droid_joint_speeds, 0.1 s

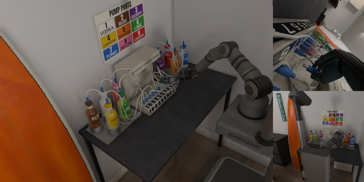R joints 29 61 17 88 -79 -65 -49, 641 21 136, 97 20 -17, -17 97 17, 8, tips 12 28 104, 21 49 105, 6 49 105. Torso joints 577. Base. Camera -150 1048 1072, 56 -55 -62, -75 -65 -11

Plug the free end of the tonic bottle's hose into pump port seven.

[-0.03, 0.25, -0.03, -0.15, 0.00, -0.04, -0.10, 1.00, 0.000, 0.000, 0.000, 0.000, 0.000, 0.000, 0.000, 0.000, 0.000, 0.000, 0.000, 0.000, 0.00]
